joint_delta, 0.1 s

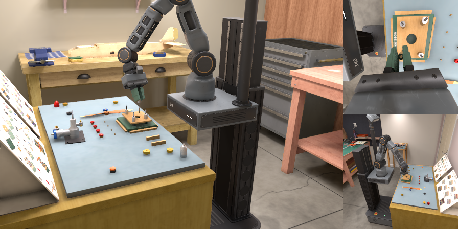R joints 16 15 132 35 52 39, 364 4 123, -8 49 -87, 99 16 0, 12. Torso joints 532. Base. Camera 852 1285 550, -42 -84 -34, -90 44 2

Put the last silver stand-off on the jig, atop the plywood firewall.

R500502500501499499488 B500500500
